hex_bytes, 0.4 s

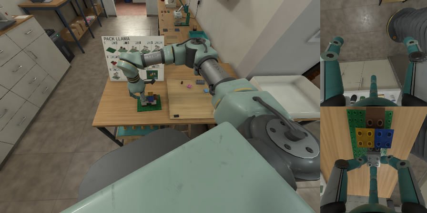R -116 508 407, 7 100 3, -37 6 -93, 22, tips 0 -24 146, 20 12 146, -9 5 141. L -519 270 -35, 0 100 0, 89 0 45, 142, tips 0 82 147, 71 -41 147, -71 -41 147. Base. Head -27 56. Camera 1437, 0 83 56, 100 0 0

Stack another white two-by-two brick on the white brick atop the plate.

8117FD77C800800800C887F36C98799199268A177A843831800800800800800800000800800800800800800800800800800800800800800
